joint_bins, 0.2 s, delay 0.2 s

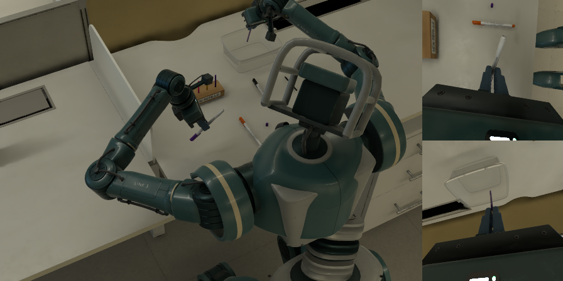R joints 76 33 -52 77 -128 87 -145, 662 -236 178, 55 1 -83, 4 100 4, 4. L joints 69 37 -60 108 93 -90 147, 414 64 111, -9 -42 -90, -98 19 1, 8. Torso joints 247. Base. Camera -682 635 1466, 58 -31 -76, -47 -88 0

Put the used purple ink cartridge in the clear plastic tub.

114 129 128 129 121 117 130 0 128 128 128 128 128 128 128 1 128 128 128 128
